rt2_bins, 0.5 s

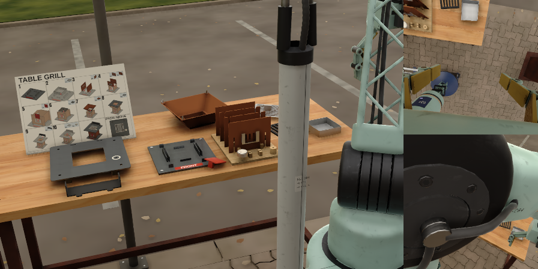R 589 -395 299, 0 0 -100, 0 -100 0, 176. Camera -765 568 852, 88 -23 -42, -27 -96 -5

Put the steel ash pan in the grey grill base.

0 154 132 113 128 128 130 17
